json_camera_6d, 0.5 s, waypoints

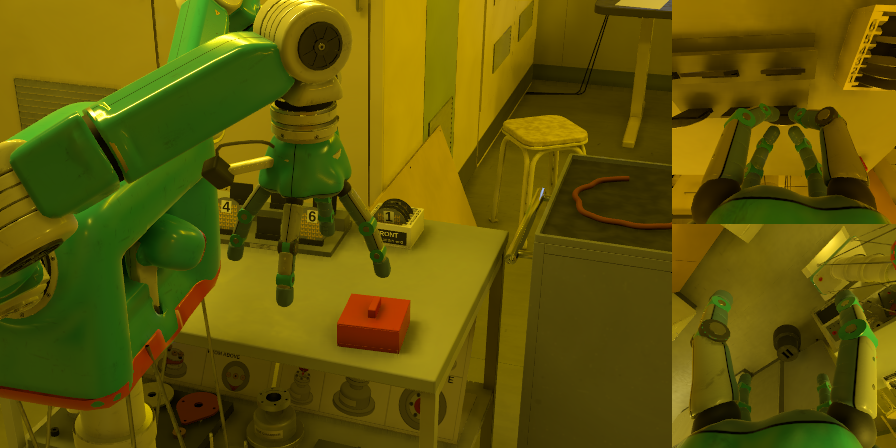R -27 32 931, 1 91 42, 25 -41 88, 126, tips 0 -73 123, 72 0 123, 0 72 123, -72 0 123. L -36 -92 2009, -2 95 32, 90 -12 42, 19, tips 0 16 123, 16 0 123, 0 -16 123, -16 0 123. Base. Camera 1777, -1 -91 -42
{"right": {"position": [-0.027, 0.032, 0.931], "rotation": [-0.968, -0.098, 0.233, 0.252, -0.412, 0.875], "gripper": 0.126, "thumb": [0.000, -0.073, 0.123], "index": [0.072, 0.000, 0.123], "middle": [0.000, 0.072, 0.123], "ring": [-0.072, 0.000, 0.123]}, "left": {"position": [-0.036, -0.092, 2.009], "rotation": [-0.442, -0.296, 0.847, 0.897, -0.123, 0.425], "gripper": 0.019, "thumb": [0.000, 0.016, 0.123], "index": [0.016, 0.000, 0.123], "middle": [0.000, -0.016, 0.123], "ring": [-0.016, 0.000, 0.123]}, "base": [0.000, 0.000, 0.000]}

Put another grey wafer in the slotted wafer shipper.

{"right": {"position": [-0.027, 0.032, 0.931], "rotation": [-0.968, -0.098, 0.233, 0.252, -0.412, 0.875], "gripper": 0.126, "thumb": [0.000, -0.073, 0.123], "index": [0.072, 0.000, 0.123], "middle": [0.000, 0.072, 0.123], "ring": [-0.072, 0.000, 0.123]}, "left": {"position": [-0.227, -0.087, 2.035], "rotation": [-0.478, -0.205, 0.854, 0.876, -0.032, 0.482], "gripper": 0.019, "thumb": [0.000, 0.016, 0.123], "index": [0.016, 0.000, 0.123], "middle": [0.000, -0.016, 0.123], "ring": [-0.016, 0.000, 0.123]}, "base": [0.000, 0.000, 0.000]}
